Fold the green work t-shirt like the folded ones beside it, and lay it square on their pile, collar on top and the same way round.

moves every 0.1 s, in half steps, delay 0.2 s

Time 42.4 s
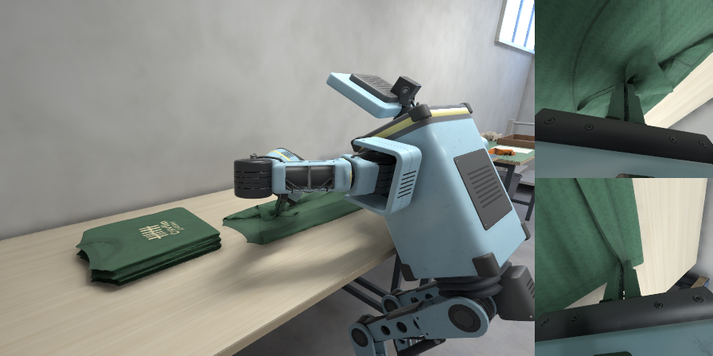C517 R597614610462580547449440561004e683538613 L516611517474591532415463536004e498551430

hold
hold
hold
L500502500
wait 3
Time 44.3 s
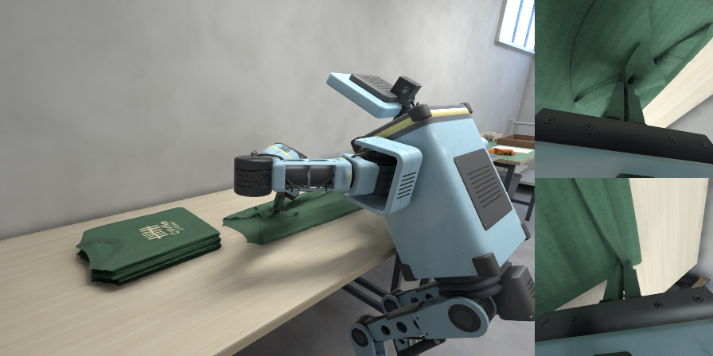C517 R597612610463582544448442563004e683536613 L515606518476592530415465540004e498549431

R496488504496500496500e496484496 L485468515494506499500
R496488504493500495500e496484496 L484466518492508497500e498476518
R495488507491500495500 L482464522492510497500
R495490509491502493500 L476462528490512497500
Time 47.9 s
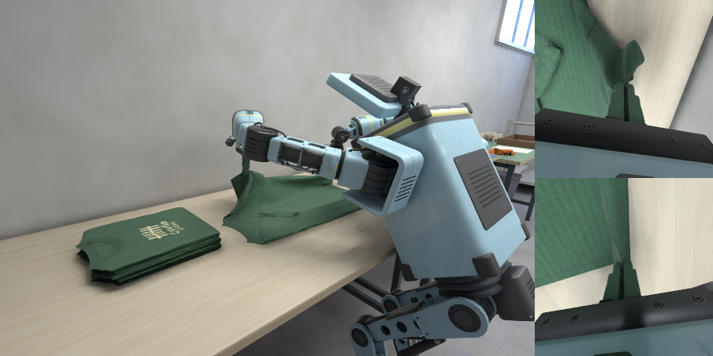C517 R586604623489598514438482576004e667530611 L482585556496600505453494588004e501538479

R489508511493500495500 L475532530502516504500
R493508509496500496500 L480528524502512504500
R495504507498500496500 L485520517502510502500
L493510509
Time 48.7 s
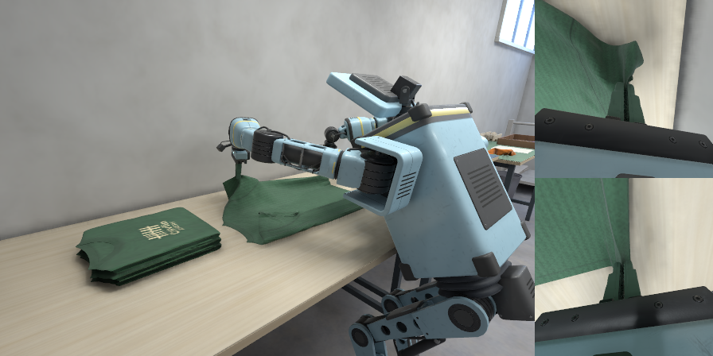C517 R583606627495600507437491577004e660533610 L474593566494600508471491595004e506542491

hold
R500502500498500500500
hold
hold
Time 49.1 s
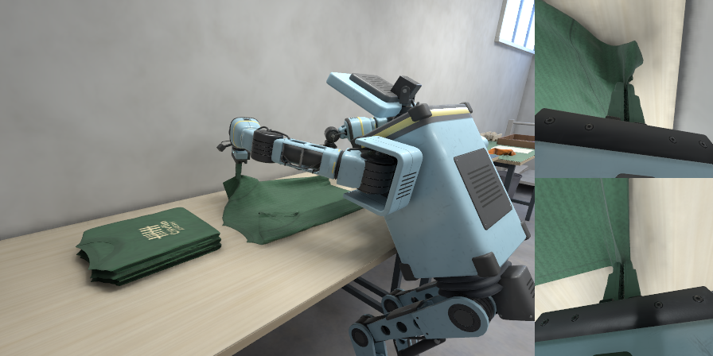C517 R583606627495600507437491577004e660533610 L474593566494599508471490595004e506542490

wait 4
R502498500502500500500 L506492495500498500500
R504496498502500502500 L511484491502496500500
R506494495502500504500 L515478487502494500500
R507494493504500504500 L516478482502492500500
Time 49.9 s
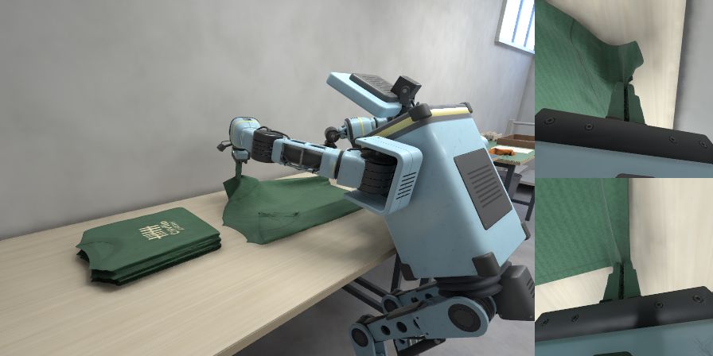C517 R583606627495600507437491577004e660533610 L475592566494599508470490595004e506542490

R507494493504500504500 L518476482502492500500
R507494493504500504500 L520476480502492500500
R507496493504500504500 L522478476502490500500
R507496491505500506500 L526478474502488500500e491480463
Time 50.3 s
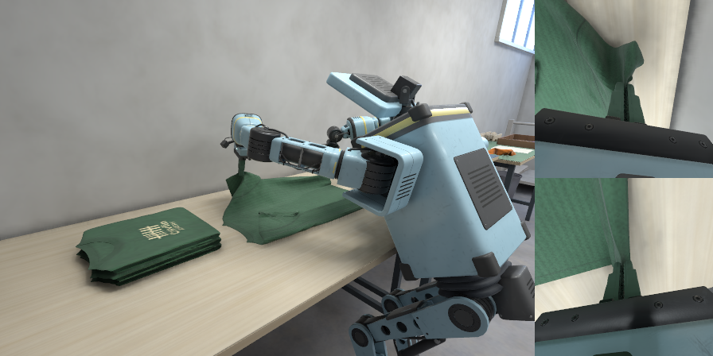C517 R584605626492599510437488577004e663532611 L478588563493599509465489593004e503539484

R509496489507500505500e520486498 L528482471504488502500
R511498489509500505500e520486498 L529486467504486502500
R509498487509500507500 L533486463504486500500
R511500487507500507500 L535490461506484499500
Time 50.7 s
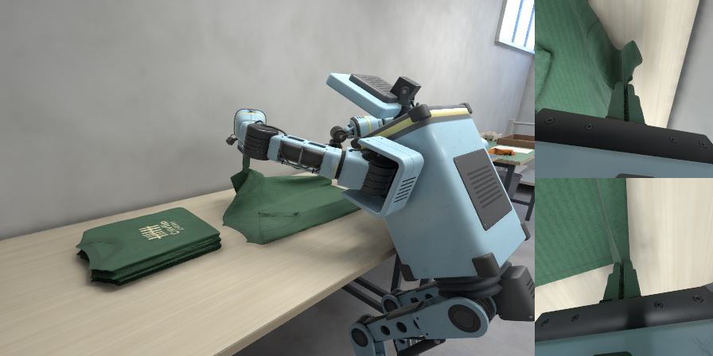C517 R586604624488598514438482576004e667530611 L484583557491599511457486589004e501536476

R511498487509500507500 L535490461506484501500
R511498487509500507500 L536492457506484501500
R511500487509500507500 L538498456508484501500
R513502485509500507500 L536504457508484501500
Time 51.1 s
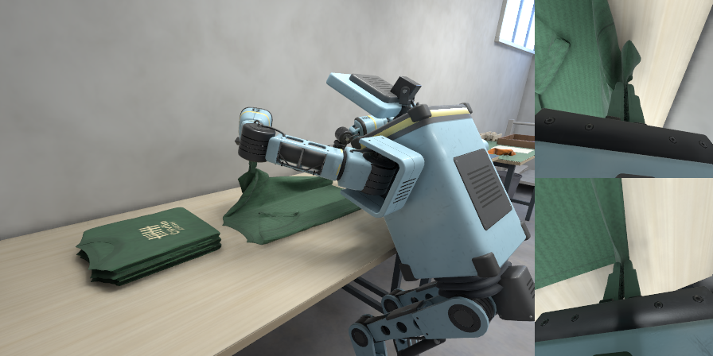C517 R588604621483596520439473575004e672529611 L491580549488598514447481583004e498535465

R513504485511500507500 L536512457506484499500
R513506485511500507500 L536518457506484499500
R511508485511500507500e520516504 L534522459508484501500e498506454
R511508487509502509500e523524506 L533524461508484501500
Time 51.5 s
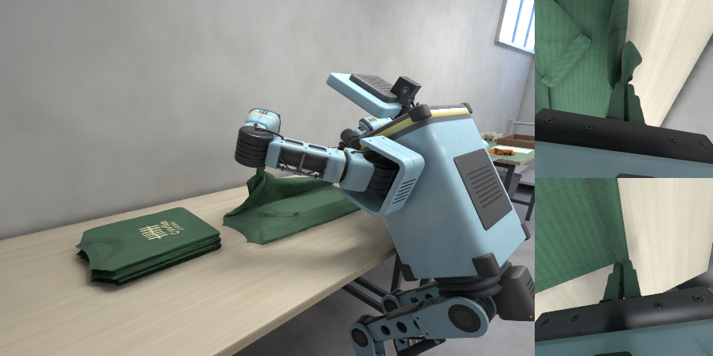C517 R591604618477593527441464572004e677528611 L499581539485597518438476574004e497536454

R511510489509500509500 L531528463508486501500
R509510489511500507500 L529532465510486499500
R507512487511500507500 L525538468510486499500
R507514489509500507500 L522540472508486501500
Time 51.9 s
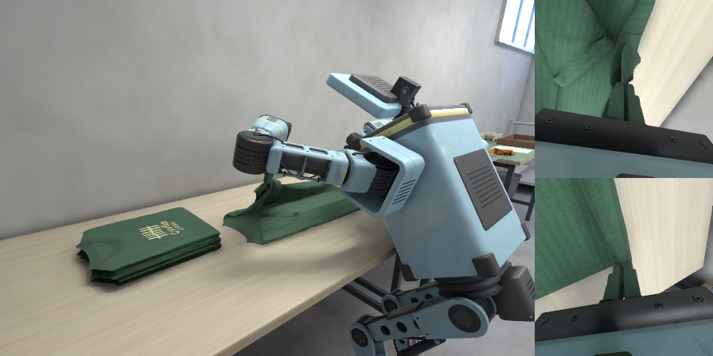C517 R593606616472590533443457570004e681532612 L506585532481596522431471566004e497539445

R509514493509500507500 L518540478508486501500
R507512493509500505500 L516538482508488499500
R505512491507500505500 L513538485508488499500
R503512494507500505500 L509538487508488501500
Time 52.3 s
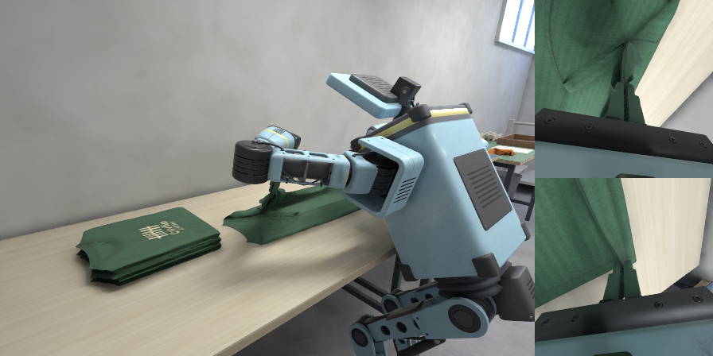C517 R595609613467585540446448566004e683534612 L512595525477594527424466555004e497543438

R504512496507500505500 L507538491508490501500
R504510496505500506500 L505534493506492499500
R504508496504500504500 L505532493506492499500e502508496
R504508498504500504500 L504530496506492501500
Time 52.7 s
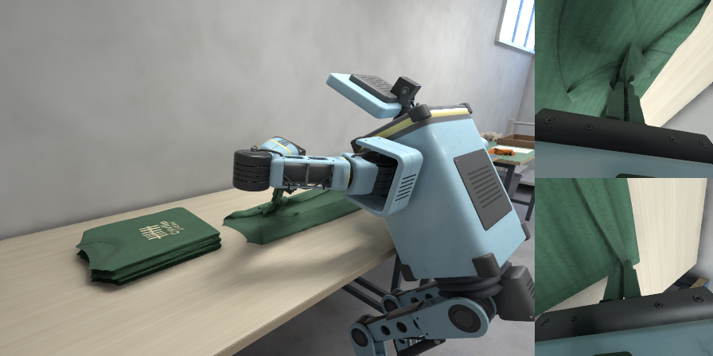C517 R596611612463582544448442563004e683537613 L514603522475592531420462546004e497548435

R502508498504500504500 L502526498506494501500
R502508498 L502522498504494500500
L500512498
hold
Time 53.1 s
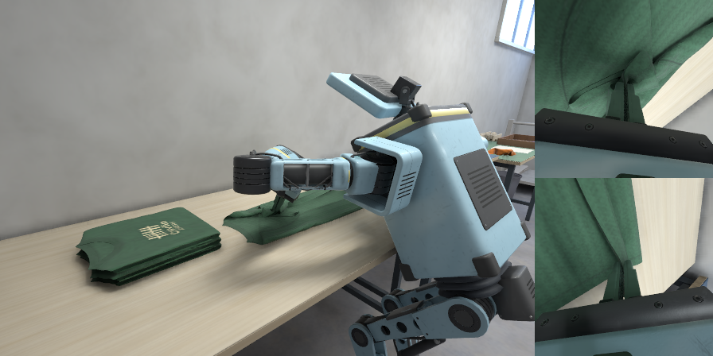C517 R597613611461579547450439562004e684539613 L515610521472590534417460540004e497550434

hold
hold
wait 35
R500498500 L500492500500502500500
R498496500500500498500 L498484500498504500500
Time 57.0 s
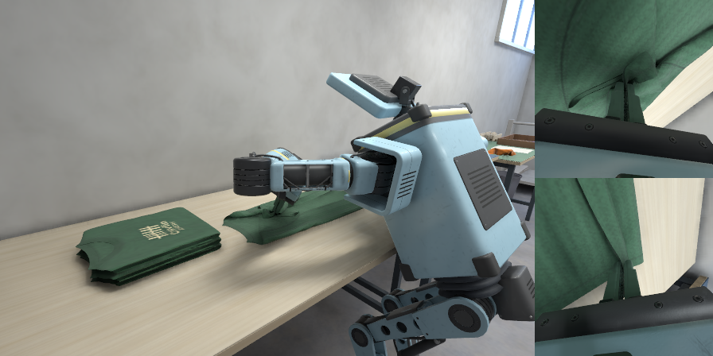C517 R597614611461579547450439562004e684539613 L515611521472590534417460538004e497551434

R498494502498500498500 L498480500496504498500
R498492502498500498500 L496478502496504498500
R498492502496500496500 L496474504494506501500
R496490504496500496500 L495472507494508501500
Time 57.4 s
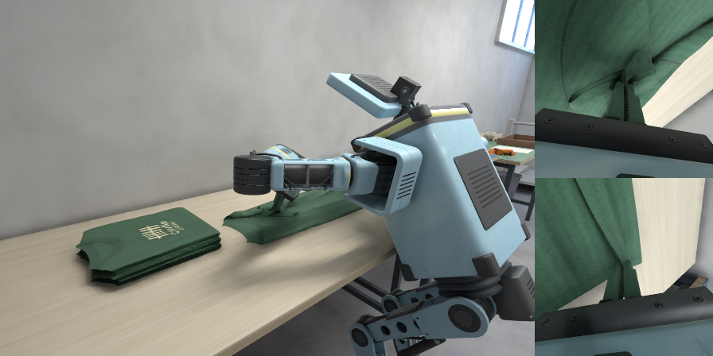C517 R597613611462580546449440562004e683538613 L515608521473591533417461541004e497549434

R496490504496500496500e494484497 L493472507494508501500
R496490504496500496500 L493470509494508499500
R496490504496500496500 L491468511494508499500
R495490507495500494500 L489466511494510499500
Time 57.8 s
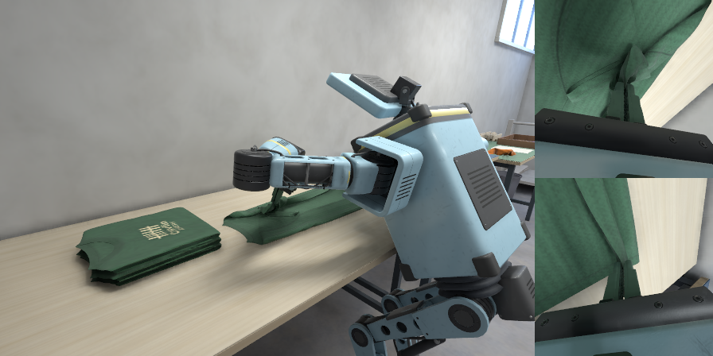C517 R596611611464583543448444564004e683536613 L513602522475592530420463548004e497547435

R495490507493500495500 L487466513492512499500
R495490507493500495500 L485464515490512499500
R493488511493500493500 L482462522490514501500e500472526
R491486511491500493500e490484497 L476460526490516499500
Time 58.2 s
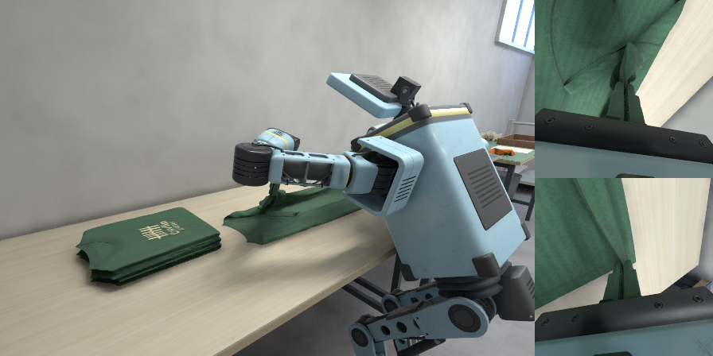C517 R595608613468586540446449567004e682533612 L511594525479594526424467556004e497544437

R491486511491500493500 L473458531490518499500
R489486513491500493500 L469462535490518499500
R491492513489500491500 L465474537490518499500
R489492515489500493500 L464480541490520499500
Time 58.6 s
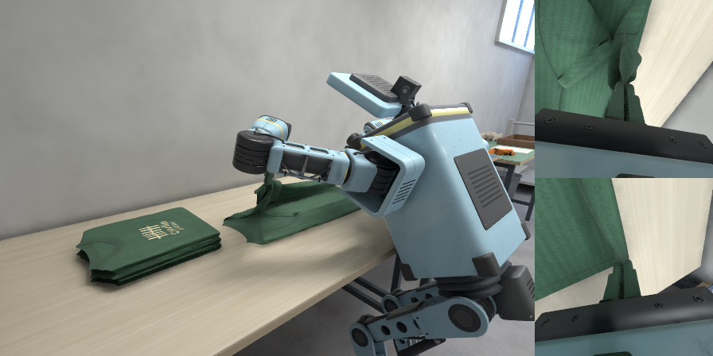C517 R593606615472590534443456569004e680530611 L505585531483596521431473568004e497537444

R487494515491500493500 L462490544492520499500
R487496515491500491500 L460496546492518499500
R485496517489500491500 L456498550492518501500
R486498519489500491500 L457498554494518501500
